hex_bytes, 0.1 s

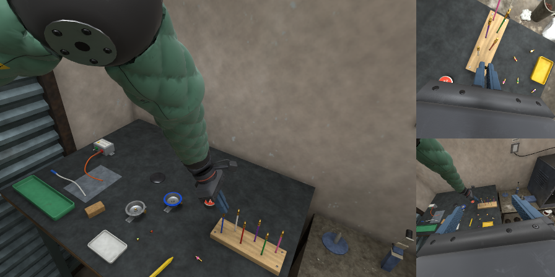R -16 167 31, 44 34 83, 89 -5 -45, 110. L 82 582 507, 47 87 -16, -33 1 -94, 7. Camera 727, 3 54 84, 100 -6 0

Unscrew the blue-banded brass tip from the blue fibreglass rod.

800800800800800800000800800800800800800CD5
